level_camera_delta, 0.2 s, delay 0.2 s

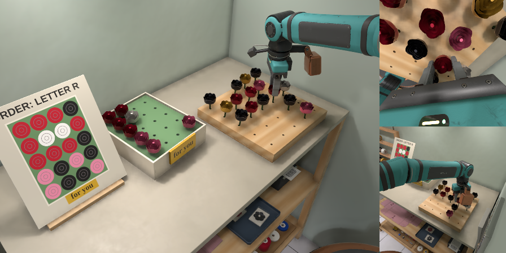R 298 622 985, 5 100 -1, 2 0 100, 40. Camera 1515, 0 63 78, 100 -1 0

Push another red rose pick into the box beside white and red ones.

R482409492500500500496
